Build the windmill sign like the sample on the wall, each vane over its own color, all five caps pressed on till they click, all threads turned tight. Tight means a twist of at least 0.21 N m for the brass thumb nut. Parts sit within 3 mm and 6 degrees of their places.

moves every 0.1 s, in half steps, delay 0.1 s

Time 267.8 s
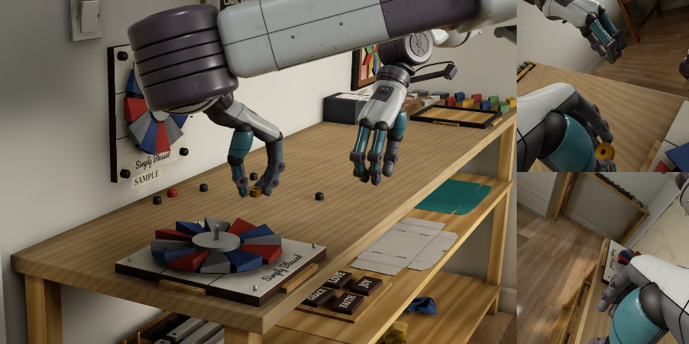C515 R559606629500600500442500418041t522527653i529588655m506589655e651499713 L499611618500600501416500446021t522464653i534423655m509424654e477536497

L433480380e519468401
L436484390e521468410
L452510418e516484439
L472530451e510498470
L489530479
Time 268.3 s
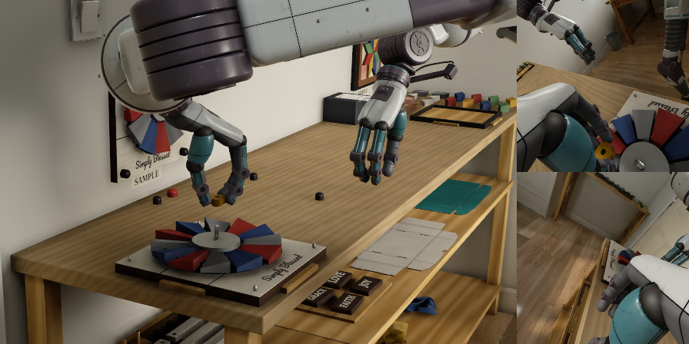C515 R559606628500600500442500418041t522527653i529588655m506589655e651499713 L484608590500600501416500446021t522464653i534423655m509424654e482529473

hold
hold
hold
L500500500
hold
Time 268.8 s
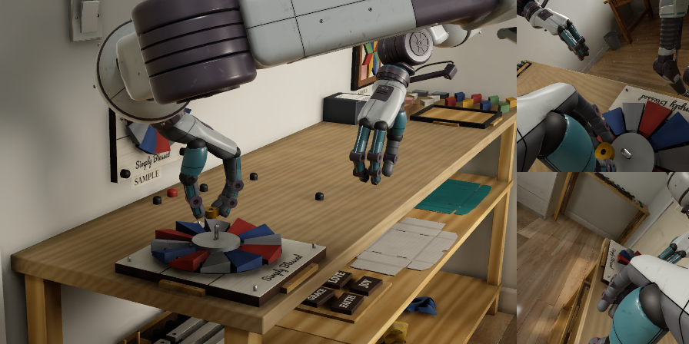C515 R559606629500600500442500418041t522527653i529588655m506589655e651499713 L482612587500600500415500447021t522464653i534423655m509424654e482529472

L504500495
L511500483
L514502475
L514504475
L511506483
